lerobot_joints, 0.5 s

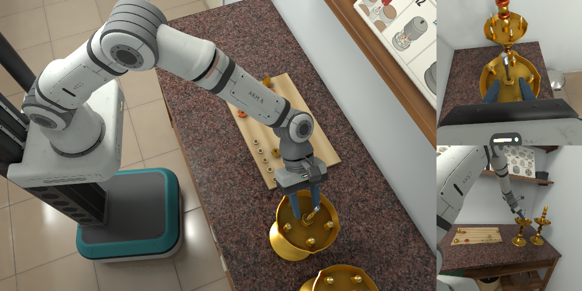R joints 16 41 90 -58 42 -78, 673 -302 255, 17 -64 -75, -96 -26 0, 42. Torso joints 605. Base. Camera 456 -515 1060, 2 45 -89, 100 -8 -2
{"j1.pos": 15.5, "j2.pos": 40.7, "j3.pos": 89.6, "j4.pos": -58.3, "j5.pos": 42.2, "j6.pos": -78.3, "grip.pos": 38, "t1.pos": 605.0, "forward.pos": 0.0, "left.pos": 0.0, "turn_left.pos": 0.0}

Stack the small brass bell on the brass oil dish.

{"j1.pos": 5.1, "j2.pos": 32.4, "j3.pos": 98.6, "j4.pos": -56.2, "j5.pos": 48.7, "j6.pos": -71.2, "grip.pos": 47, "t1.pos": 605.0, "forward.pos": -0.2, "left.pos": 0.0, "turn_left.pos": 0.0}
